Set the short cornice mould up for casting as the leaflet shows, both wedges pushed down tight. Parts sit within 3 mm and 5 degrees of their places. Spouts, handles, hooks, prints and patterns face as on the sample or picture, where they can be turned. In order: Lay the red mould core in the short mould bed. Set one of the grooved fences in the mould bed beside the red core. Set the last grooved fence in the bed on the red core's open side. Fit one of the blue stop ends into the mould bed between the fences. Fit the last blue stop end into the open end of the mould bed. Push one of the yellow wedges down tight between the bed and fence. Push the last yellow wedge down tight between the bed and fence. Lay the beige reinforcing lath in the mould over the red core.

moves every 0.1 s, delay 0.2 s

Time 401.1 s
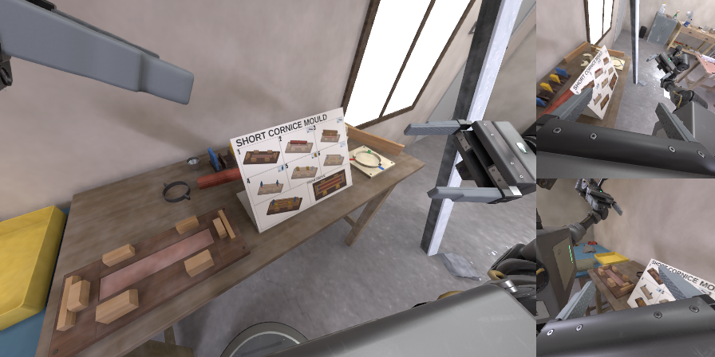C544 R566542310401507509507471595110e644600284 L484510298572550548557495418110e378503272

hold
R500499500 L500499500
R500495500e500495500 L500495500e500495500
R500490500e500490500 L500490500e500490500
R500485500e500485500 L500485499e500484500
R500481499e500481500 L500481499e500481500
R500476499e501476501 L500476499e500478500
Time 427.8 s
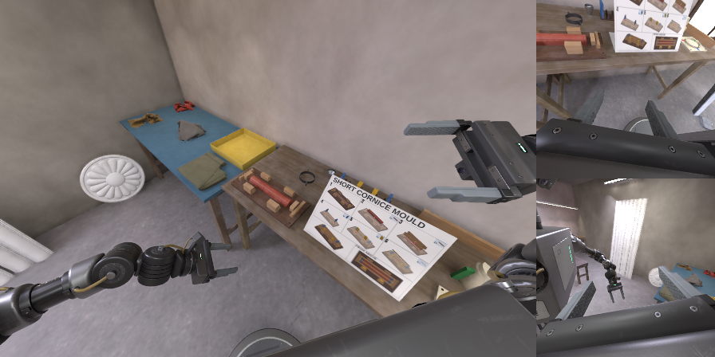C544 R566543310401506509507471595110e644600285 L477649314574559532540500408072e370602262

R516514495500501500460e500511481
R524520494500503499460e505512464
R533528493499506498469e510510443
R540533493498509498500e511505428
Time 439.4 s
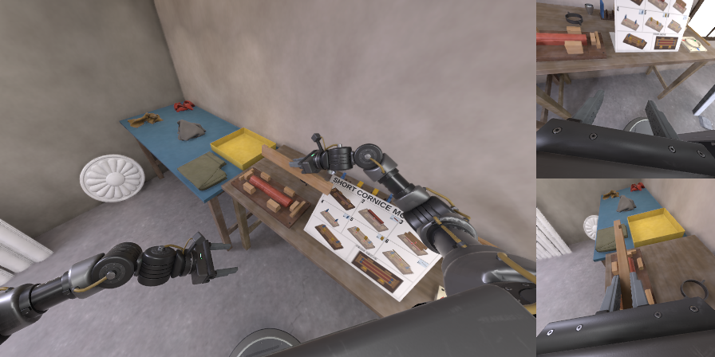C544 R526623403438555556567500574017e609604321 L477649314574559532540500408072e370602262

R464544517499500499500e457516506
R466546517499500499500
R469547517499501499500
R473547516499501499500
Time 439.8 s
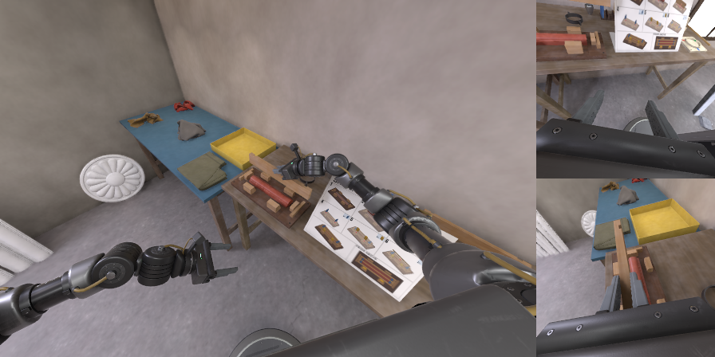C544 R511640409439557555567500574017e592610324 L477649314574559532540500408072e370602261

R481544512499501499500
R489537508
R497526504
R501515502
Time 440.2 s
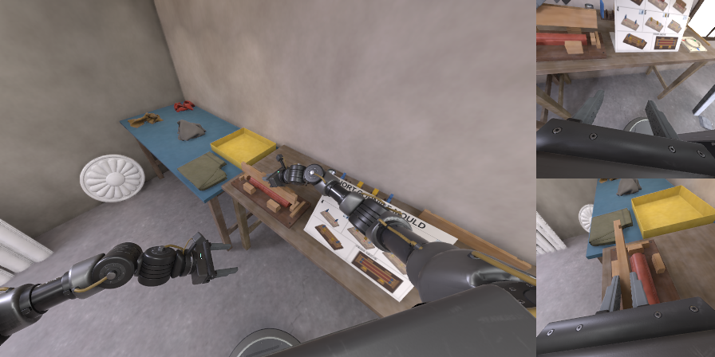C544 R500659415440559554567500574017e578612326 L477649314574559532540500408072e371602261

R502507500
R501504500
hold
hold
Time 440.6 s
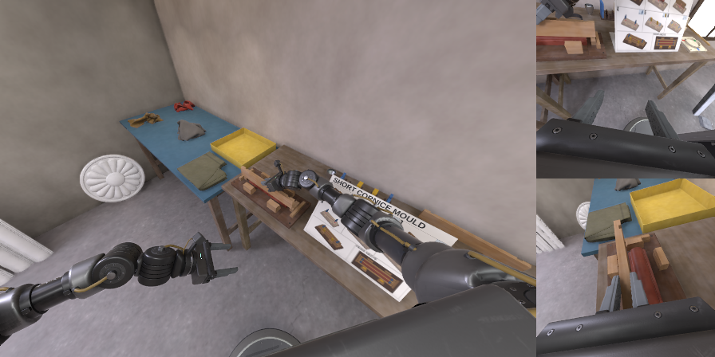C544 R500664416440559555568500574017e576612326 L477649314574559532540500408072e370602261

hold
hold
hold
hold
R501498499
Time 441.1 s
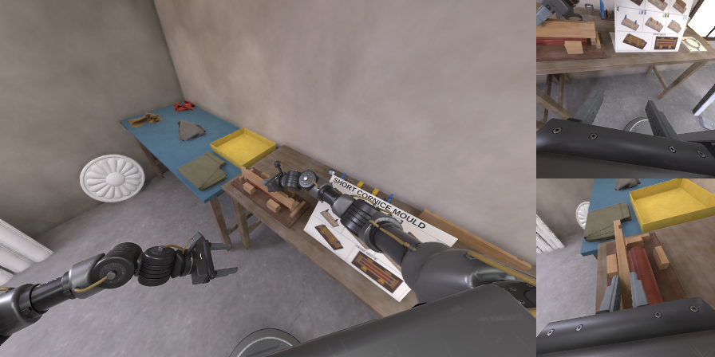C544 R500664416440559555568500574017e576612326 L477649314574559532540500408072e370602261

hold
hold
hold
R499504500
R498509501
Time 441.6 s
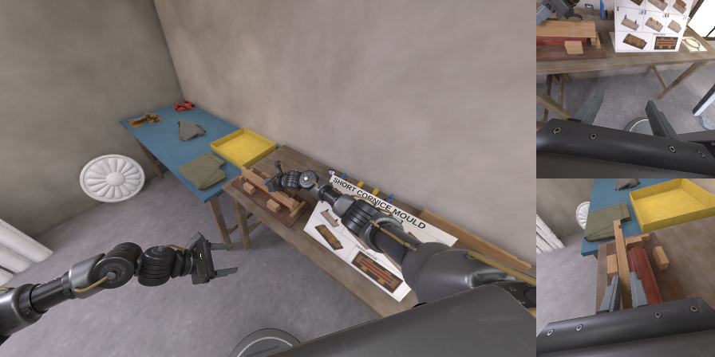C544 R500664415440559555568500574017e576612326 L477649314574559532540500408072e370602261

R497513501
R498514501
R500515500500500499500
R501515499
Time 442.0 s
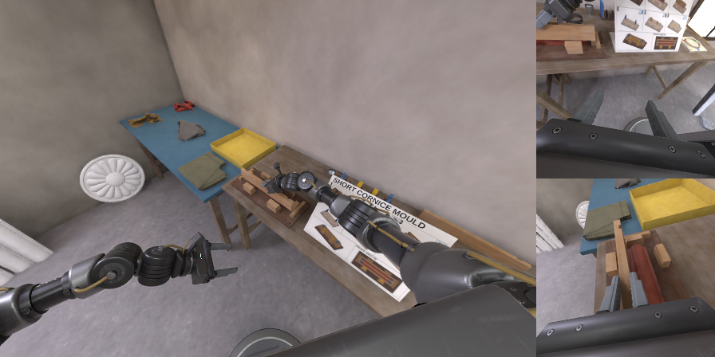C544 R500669416440559555568500574017e573613326 L477649314574559532540500408072e371602261

R500513499
R500511499
R500509500
R500507500
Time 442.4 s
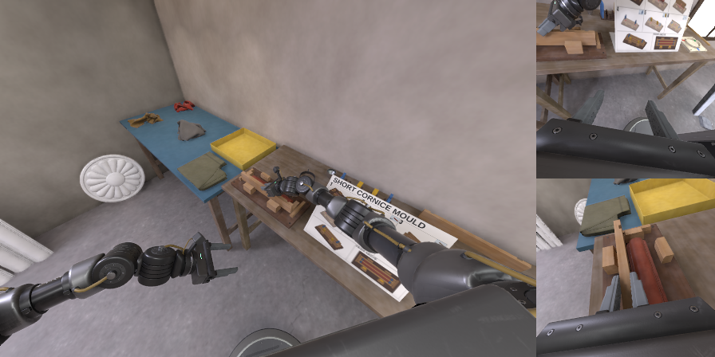C544 R500674416441559555568499574017e570613326 L477649314574559532540500408072e370602261

hold
hold
hold
R500500500499500500529 L500500500500500500474
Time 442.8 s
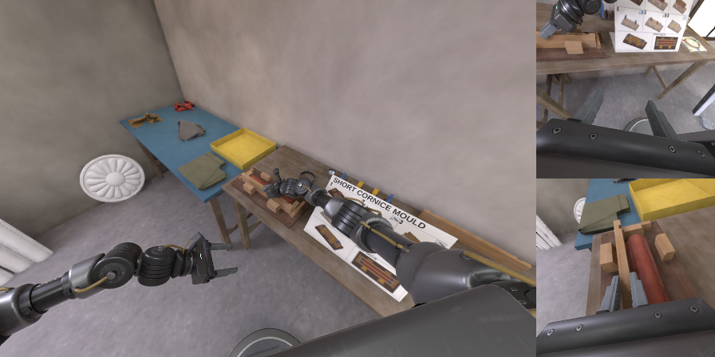C544 R500676416441559555568499574017e569613326 L477649314574559532540500408072e370602261

hold
hold
R500501499500500500500
hold
hold
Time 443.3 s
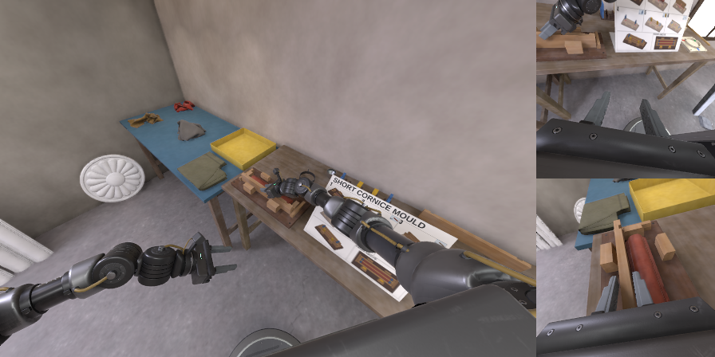C544 R500676416441559555568500574040e569612326 L477649314574559532540500408046e370602261

R501497500 L499498501
R502494498 L497496503
R504488497 L492492508
R506480494 L486488514
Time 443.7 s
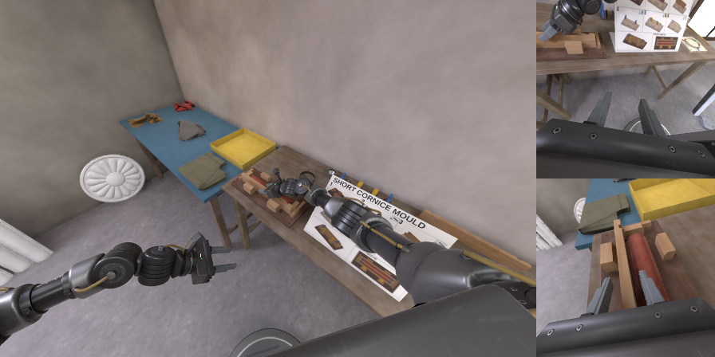C544 R500675416441559555568500574046e570613326 L476649314574559532540500408046e370602262

R505469496e522502497 L480482521
R501459498e517497501 L475476527
R493454503499499499500e506489509 L471472530
R485451509 L468471533500500499500
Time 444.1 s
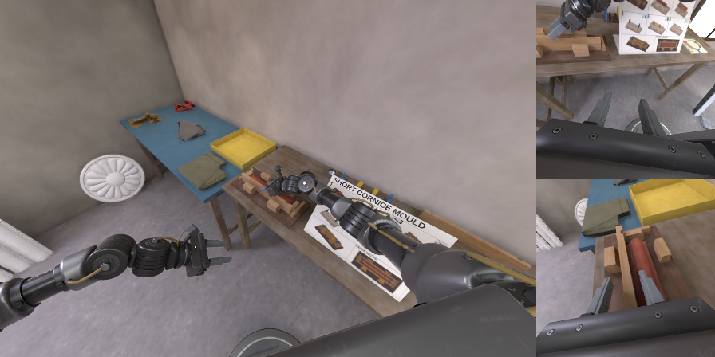C544 R501666414441559555568500574046e578613325 L471644320574559532540500408046e367595264

R478453514499500499500 L467470535
R474455516499500499500 L467470535
R472457516499500499500 L467469535
R471458515499500499500 L467470534
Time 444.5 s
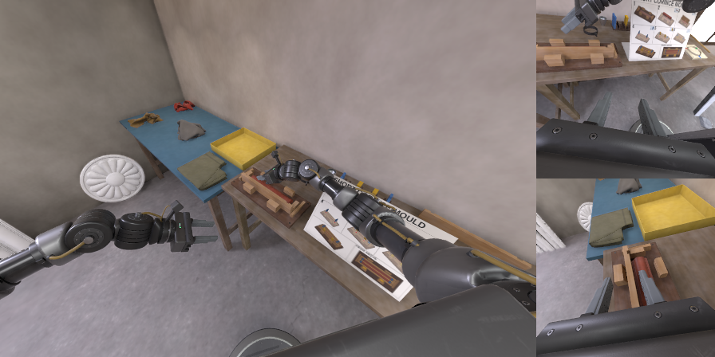C544 R495647418441560554567500574046e574605332 L458632333575558532540500408046e364585266

R474462513499500499500 L467470533501500500500
R480469510499500499500 L468471531
R485477507 L470474528
R490484504 L475477524500500500500
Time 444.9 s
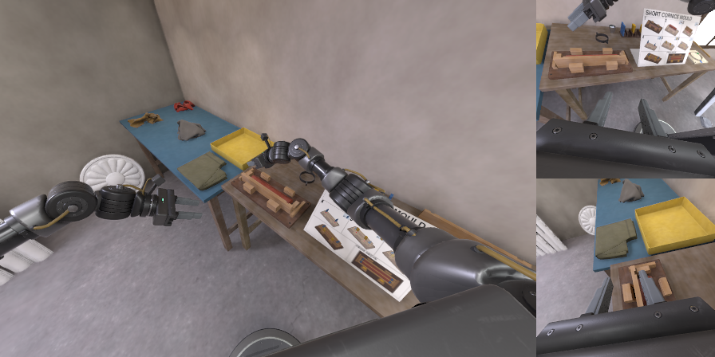C544 R485632423442562553567500574046e563593338 L445620346575558532540500408046e363576270

R496491502 L482484517
R499496501 L488489511
L494494506
L497497502
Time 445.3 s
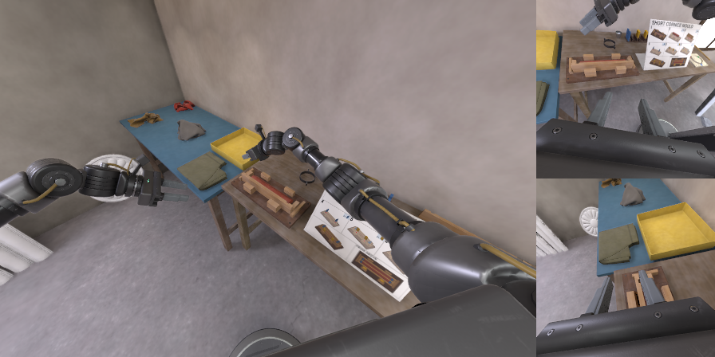C544 R481626425442562553567500574046e560589339 L436612355575558532539500408046e363571273

hold
L500500500
hold
hold
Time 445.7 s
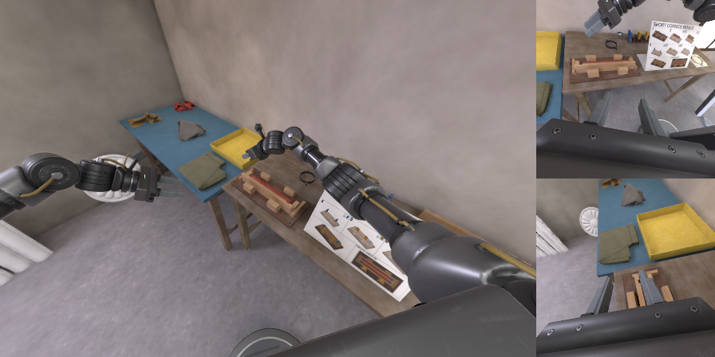C544 R481626425442562553567500574046e560589340 L435611356575558532540500408046e363570274

hold
B500500498
B502500494
B504500488
B506500481
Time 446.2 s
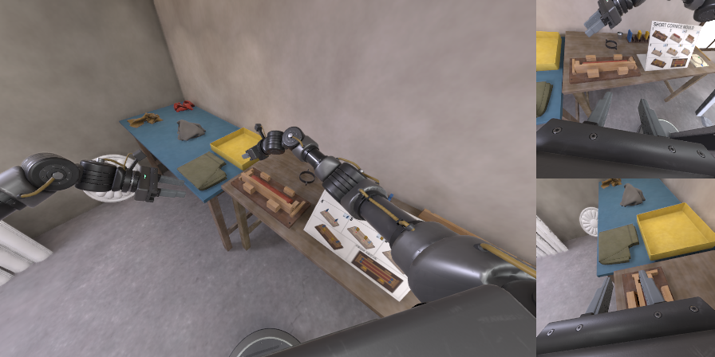C544 R481626425442562553567500574046e560589340 L435611356575558532540500408046e363570273

B508500474
R502501501 L502500501 B511500467
R503500501 B512500462
B514499456
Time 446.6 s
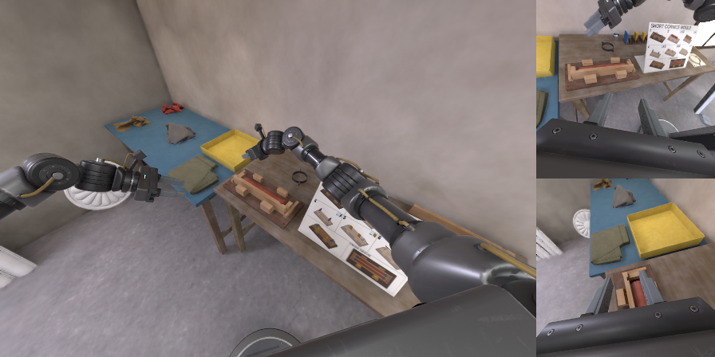C544 R482626425442562553567500574046e559589340 L435611356575558532540500408046e363570271

L501500501 B516499450
B518499445
B519499440
B521499436
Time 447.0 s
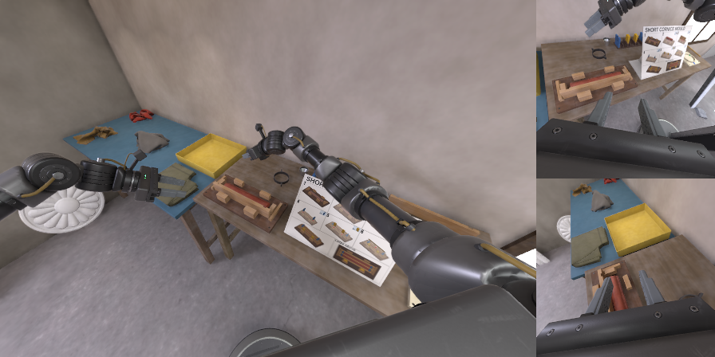C544 R482626425442562553567500574046e558589340 L435611357575558532540500408046e363570270

R502500500 B522499432
B524498427
L502499500 B525498423
B526498421
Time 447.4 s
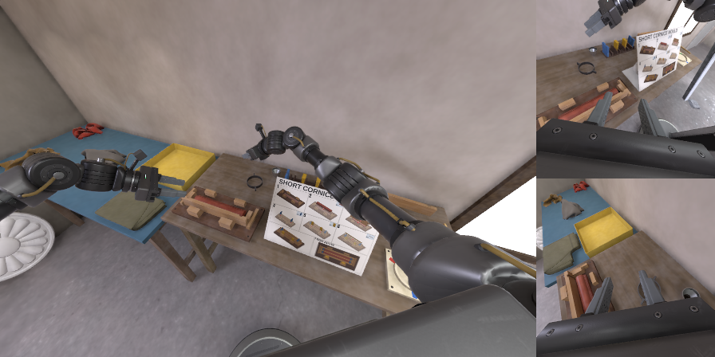C544 R482626425442562553567500574046e558589340 L435611357575558532540500408046e363570268

B526498419
B527498416
B527498414
B528497413
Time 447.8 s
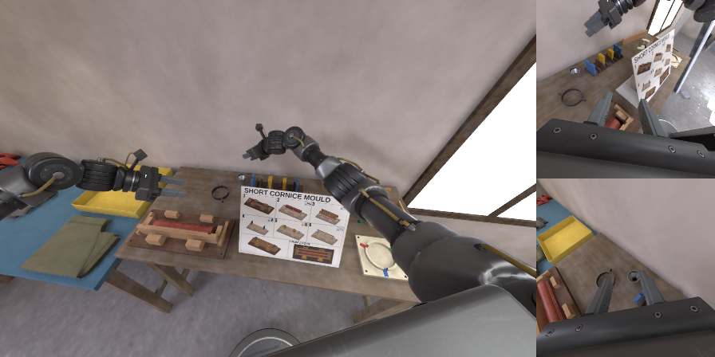C544 R482626425442562553567500574046e561589339 L436611356575558532539500408046e364570274

R502500500500501500500 B528497414
L502500500 B528497415
B527497417
B527497417
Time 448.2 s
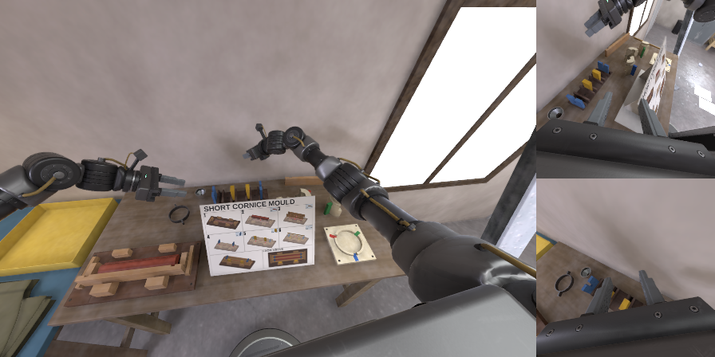C544 R482626425443563553568500573046e558589339 L435611356575558532539500408046e362570267

B527498419
B527498420
B526498421
B524498423
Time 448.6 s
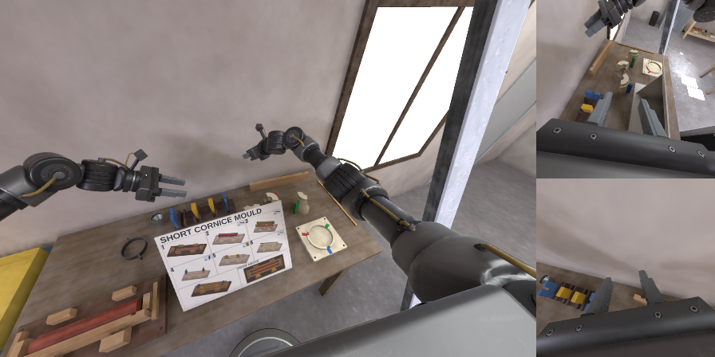C544 R482626425443562553568500573046e561590340 L435611357575558532540500408046e364570274

B523498427
B522498431
L500499498 B520498437
B519498441
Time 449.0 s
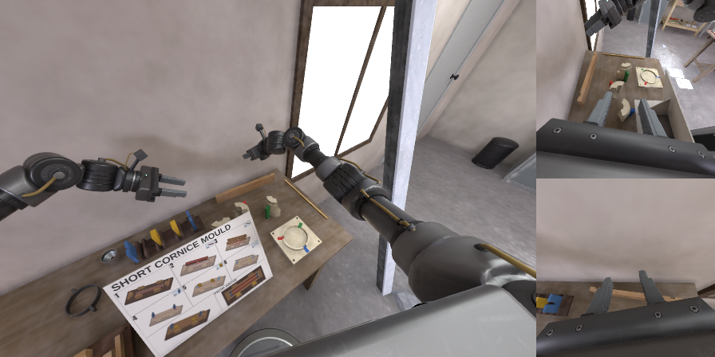C544 R482626425443562553568500573046e561589339 L435611356575558532539500408046e363570274

R498499499 B517498446
B515498453
B514498456
B512499462
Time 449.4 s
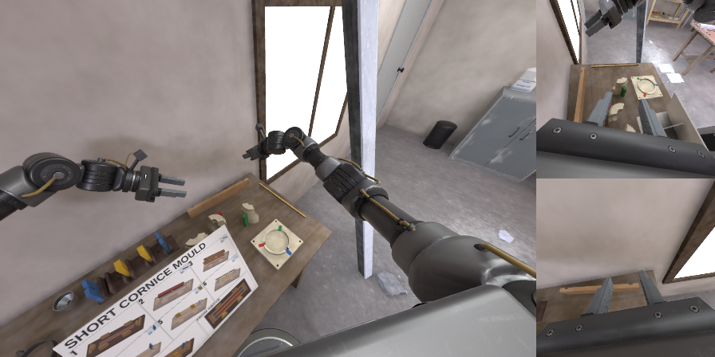C544 R482626425443563553568500573046e559589339 L435611356575558532539500408046e363570270

R500499499 L500499499 B510499469
R499499499500499500500 B508499475
L498499498 B506499480
B504499486
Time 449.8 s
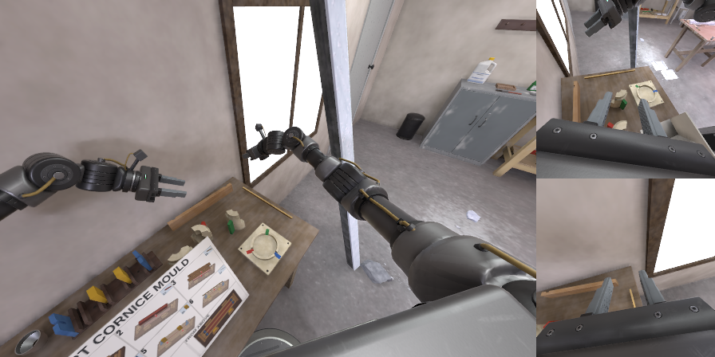C544 R482626425442562553568500574046e560589339 L435611356575558532539500408046e363570273

R498499498
hold
hold
L499500499
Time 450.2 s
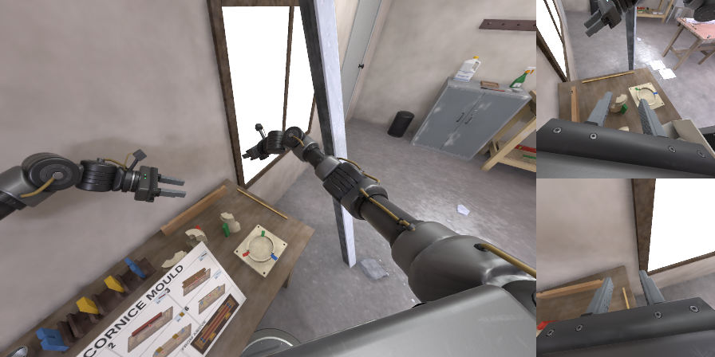C544 R481626425442562552567500574046e560589339 L435611356575558532540500408046e363570273

hold
hold
hold
hold
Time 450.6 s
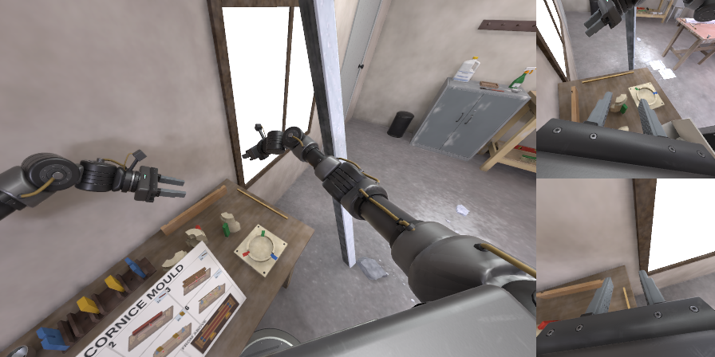C544 R481626425442562553567500574046e560589340 L435611356575558532540500408046e363570274

L500499499
hold
hold
hold
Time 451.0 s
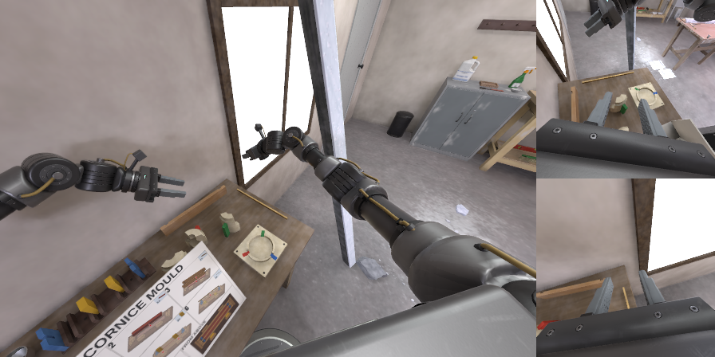C544 R481626425442562553567500574046e560589340 L435611356575558532540500408046e363570274

R500503500e500503500 L500503500e500503500
R500510500e500510500 L500510500e500510500
R500519500e500519500 L500519500e500519500
R500526500e500525500 L500526500e500525500
R500531500e500528499 L500531500e501528500
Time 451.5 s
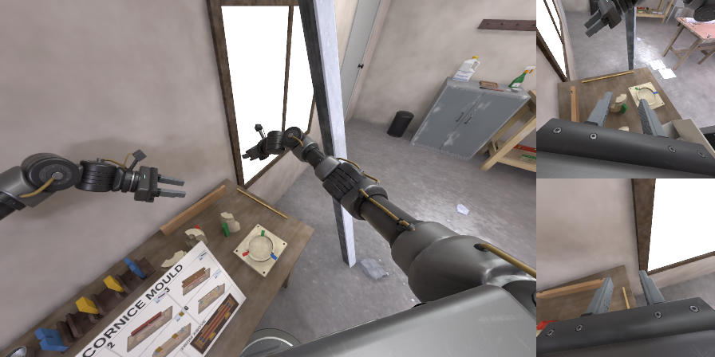C544 R481626425442562553567500574046e560590340 L435611356575558532540500408046e363571274

R500529500e500526499 L500529500e501527500
R500525500e500524499 L501525500e500524500
R500522500e500523500 L501522500e500523500
R500522499e500524500 L500523499e500524500
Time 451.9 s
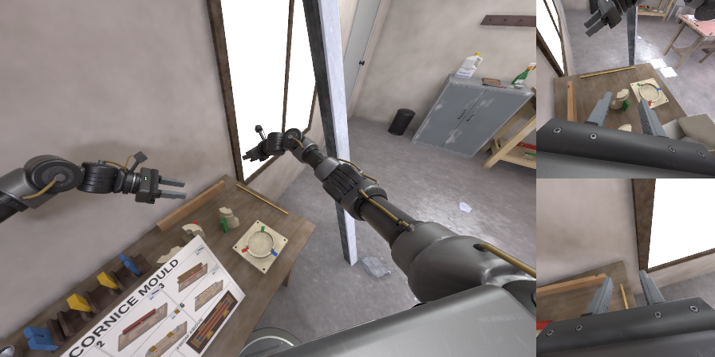C544 R481628425442563552567500574046e560591339 L435613356575558532539500408046e364572273

R500520500e500522500 L500520500e500522500
R500514500e501518501 L500514500e499517500
hold
hold
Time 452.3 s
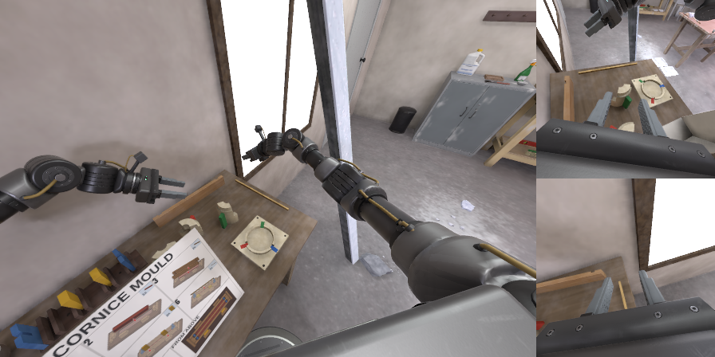C544 R481628425442563552567500574046e560590339 L435612356575558532540500408046e363572274

hold
L500500499
hold
hold
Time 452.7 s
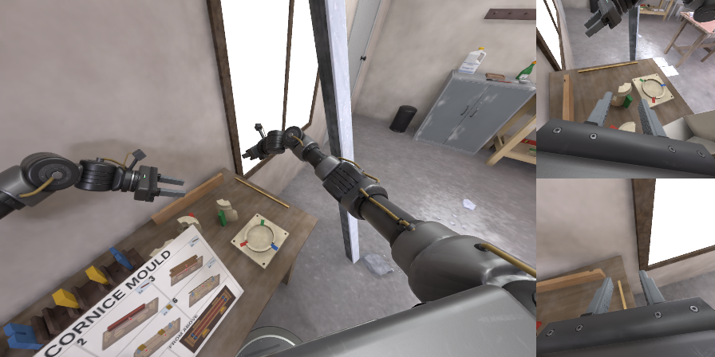C544 R481626425442562553567500574046e560589340 L435611356575558532540500408046e363570274

R500500500 L500503503
L499506506
L497512512500498501500
L495517518499496501500
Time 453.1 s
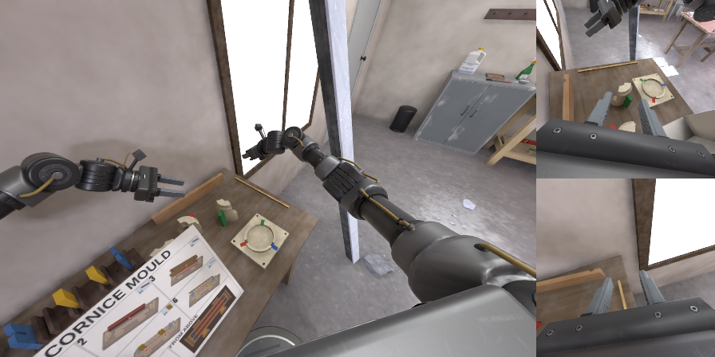C544 R481626425442563552567500574046e560589340 L435611357575558532540500408046e364570274

L493525527499492502500
L491529534499489503500
L489533539498486504500
L487535542498485504500
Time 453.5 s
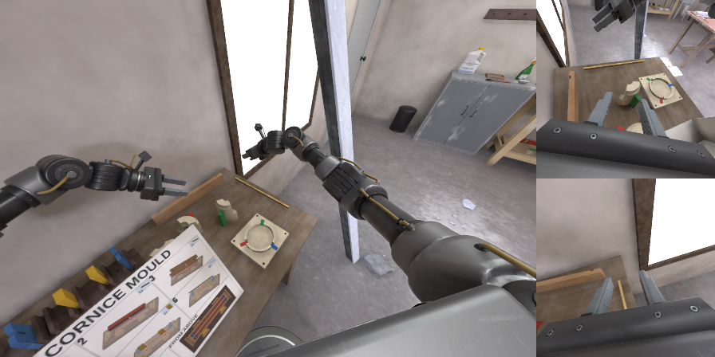C544 R481626425442562553567500574046e560589340 L433619365572559537546500411046e368573279

L486535544498485504500
L485535544497485504500
L487535542497485504500
L489534537497486504500
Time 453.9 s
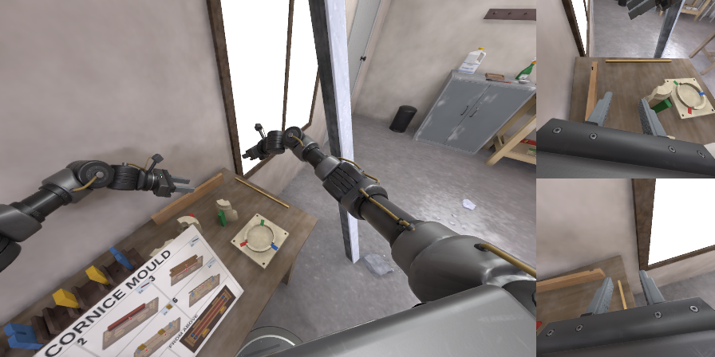C544 R481626425442562553567500574046e560589340 L427634384559565548564499423046e378578289

L493532529498489503500
L497527522
L500521513500497501500
L501513507
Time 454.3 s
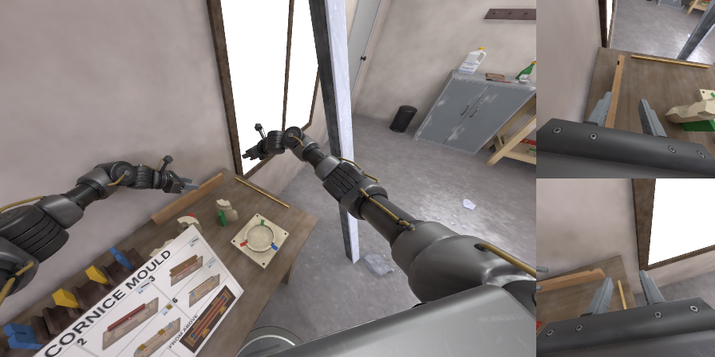C544 R481626425442563553567500574046e560589340 L424645395550568553573499432046e391581297

L501507502
L500503501
L500501500
hold
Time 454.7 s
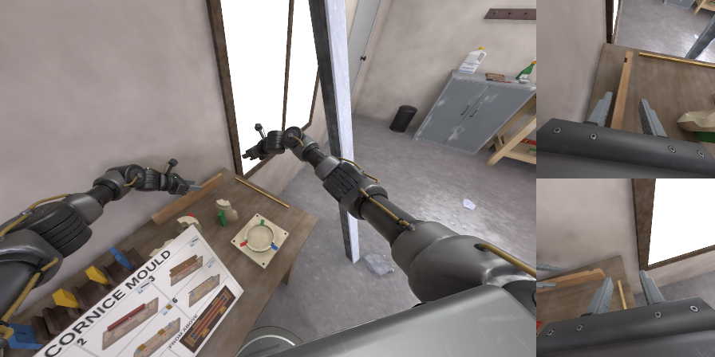C544 R481626425442562553567500574046e560589340 L424650397549568554574500433046e395582300

hold
hold
L502504501
L503509502
L506516503500499500500
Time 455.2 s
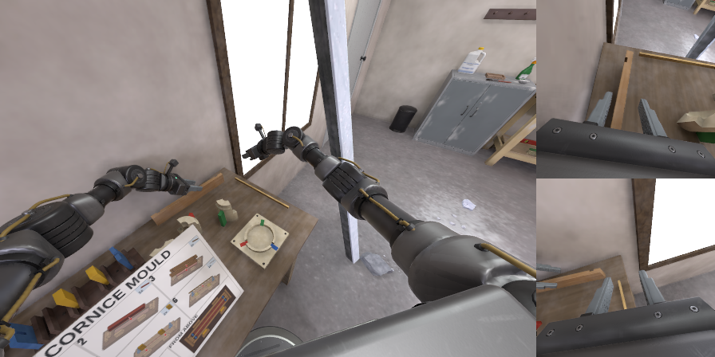C544 R481626425442562553567500574046e560589340 L424651398549568554575500433046e395583300

L506519505
L506518504
L503513504
L501507501
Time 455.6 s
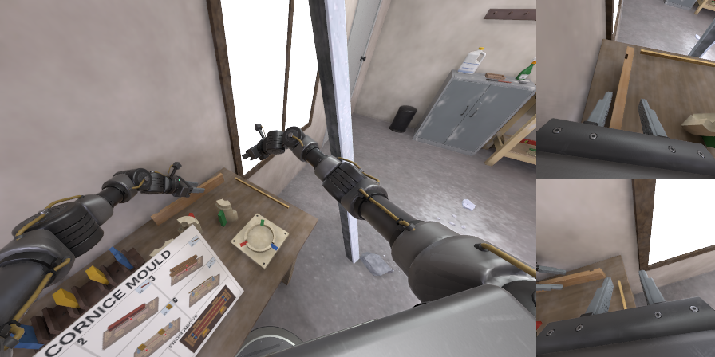C544 R481626425442563553567500574046e560589340 L426658399548568555575500434046e402586302

hold
L500500500
hold
hold
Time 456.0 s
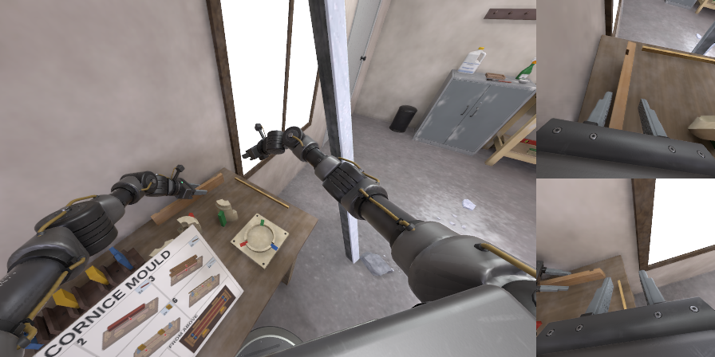C544 R481626425442562553567500574046e560589340 L427659400548568555575500434046e405586303

hold
L500500500500500500460
L500500500500500499460
L500500500500500499460
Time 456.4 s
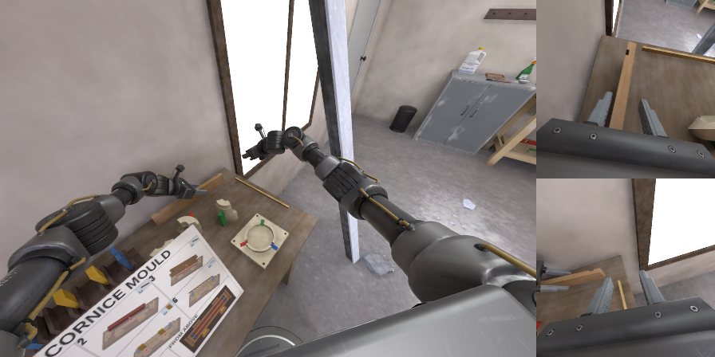C544 R481626425442562553567500574046e560589340 L427659400548568555575500434046e405586303

L500500500500500500462
hold
L500500499
L500497499
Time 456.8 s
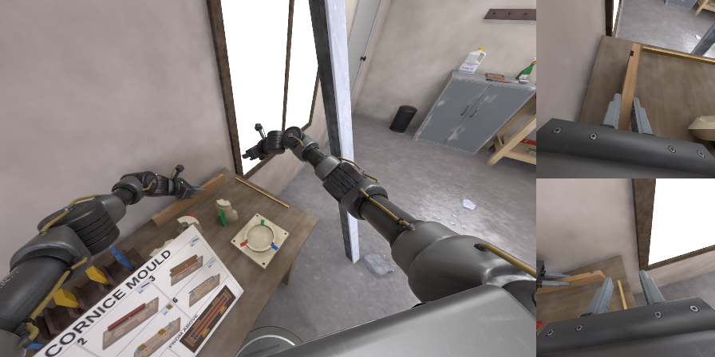C544 R481626425442562553567500574046e560589340 L427659400549568555575500434017e405586304

L500492499
L499484498
L497476493
L493470483
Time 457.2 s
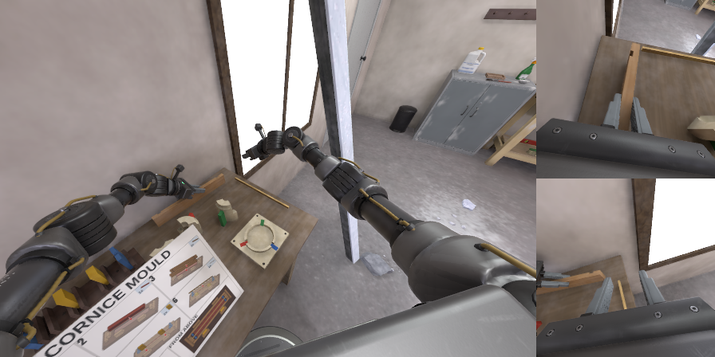C544 R481626425442563552567500574046e560589340 L427658400548568555575500434017e402585302

L487465471
L482464460
L479466453
L478469450
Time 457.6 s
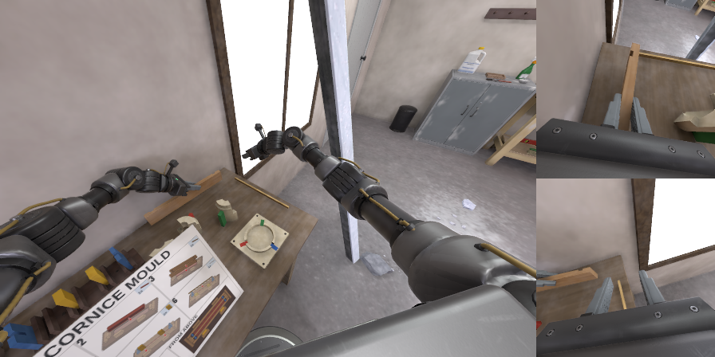C544 R481626425442562552567500574046e560589339 L423646392548568555576500434017e383582291

L478472449
L478474449
L476476448
L475477447
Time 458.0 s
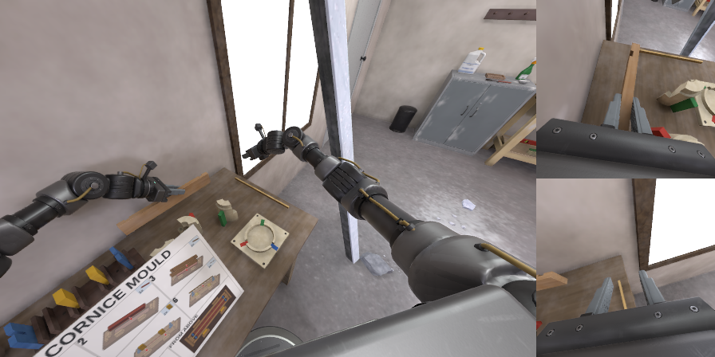C544 R481626425442562552567500574046e560589340 L414633371548568555576500434017e365578272

L475479447
L475480447
L474481448
L474482448
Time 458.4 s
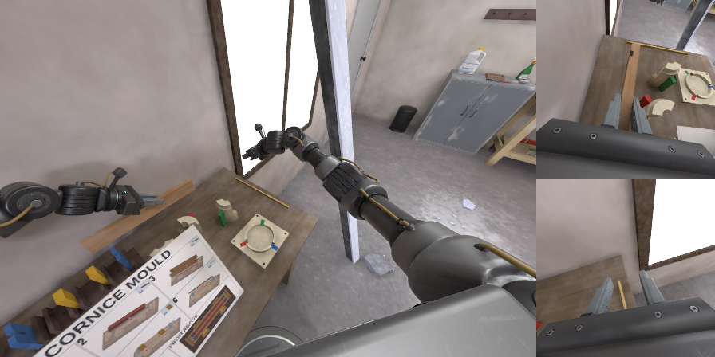C544 R481626425442562552567500574046e561589340 L405626353548568555576500434017e354572252

L473483447
L472484447
L471484447500498500500
L471485447500494500500
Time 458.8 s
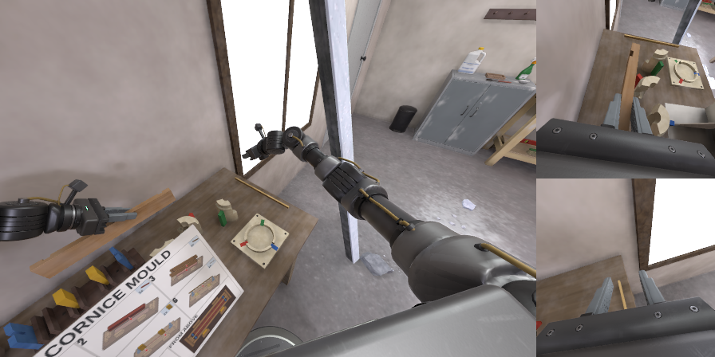C544 R481626425442562552567500574046e560589340 L395619333548568555575500434017e348564231

L471486448500490499500
L471488451499486499500
L472489455499483500500
L473490459500480500500
